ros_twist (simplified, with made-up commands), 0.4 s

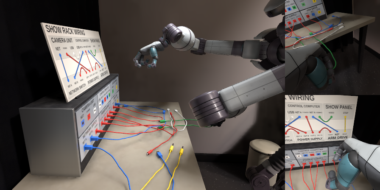R 783 -122 1134, 19 44 -88, 91 -41 0, 21, tips 24 29 134, 25 87 135, 9 54 93. L 358 -192 766, -2 -27 -96, -100 8 -1, 0, tips 23 -54 134, 27 -72 136, 9 -56 78. Base. Camera 698 960 1275, 8 -96 -26, -100 -8 -1

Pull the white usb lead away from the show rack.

right_twist: {linear: {x: 0.000, y: 0.000, z: 0.000}, angular: {x: 0.00, y: 0.00, z: 0.00}}
right_gripper: {position: 0.022}
right_thumb: {thumb_x: 0.000, thumb_y: 0.000, thumb_z: 0.000}
right_index: {index_x: 0.000, index_y: 0.000, index_z: 0.000}
right_middle: {middle_x: 0.000, middle_y: 0.000, middle_z: 0.000}
left_twist: {linear: {x: 0.035, y: 0.004, z: -0.082}, angular: {x: 0.00, y: 0.00, z: 0.00}}
left_gripper: {position: 0.000}
left_thumb: {thumb_x: 0.000, thumb_y: 0.000, thumb_z: 0.000}
left_index: {index_x: 0.000, index_y: 0.000, index_z: 0.000}
left_middle: {middle_x: 0.000, middle_y: 0.000, middle_z: 0.000}
cmd_vel: {linear: {x: 0.000, y: 0.000}, angular: {z: 0.000}}
